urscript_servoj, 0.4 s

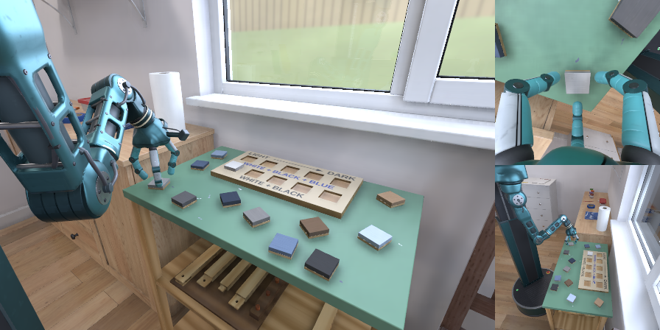R joints -84 7 115 -28 -92 -142, 166 358 793, 0 0 -100, -79 -61 0, 64, tips 0 -40 152, 35 20 152, -35 20 152. Torso joints 615. Base. Camera 275 -314 1107, 19 89 -41, 98 -22 -1
servoj([-1.4740, 0.1220, 2.0078, -0.4878, -1.6053, -2.4757])
rq_move(145)
set_thumb([0.000, -0.040, 0.152])
set_index([0.035, 0.020, 0.152])
set_middle([-0.035, 0.020, 0.152])
set_torso([0.615])
set_base([0.000, 0.000, 0.0000])

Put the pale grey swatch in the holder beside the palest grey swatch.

servoj([-1.4743, 0.1044, 1.9710, -0.4879, -1.5562, -2.4502])
set_middle([-0.034, 0.020, 0.152])
set_base([0.000, 0.000, 0.0003])
